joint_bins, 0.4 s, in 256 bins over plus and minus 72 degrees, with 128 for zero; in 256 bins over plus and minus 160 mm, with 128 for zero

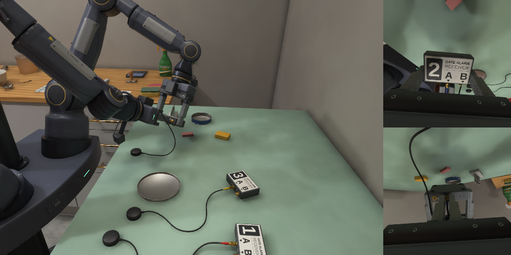R joints -72 44 -40 117 -57 -36 -134, 400 185 121, 36 79 -50, -91 41 -1, 8. L joints 0 22 -11 96 9 76 53, 411 216 107, -22 -45 -86, 90 -43 0, 84. Torso joints 510. Camera 640 -515 467, -18 87 -46, 98 21 1

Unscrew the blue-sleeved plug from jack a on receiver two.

128 128 128 128 128 129 128 52 128 128 128 128 128 128 128 167 128
